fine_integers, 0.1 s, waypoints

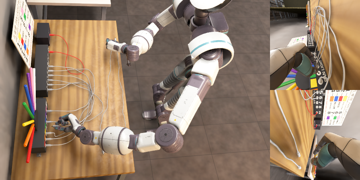R 463 -272 87, -5 -87 -50, 99 -12 12, 6, tips 21 39 153, 24 77 155, 9 54 93. L 833 339 61, 86 -8 -50, 2 99 -11, 0, tips 18 -43 153, 25 -70 156, 9 -56 78. Base. Camera 693 1027 1608, -19 -50 -85, -98 13 15
46335,-27219,8701,17125,14176,-8725,577,2141,3919,15350,2362,7669,15519,890,5404,9282,83349,33855,6149,-434,21010,-1324,0,1831,-4344,15348,2538,-6959,15560,879,-5649,7806,0,0,0

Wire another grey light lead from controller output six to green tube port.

46390,-27183,8698,17128,14222,-8701,449,2039,3993,15279,2358,7664,15519,890,5406,9295,83347,33849,8145,-419,21033,-1355,74,2253,-5537,15025,2674,-5833,15178,881,-5651,7794,63,-5,-7
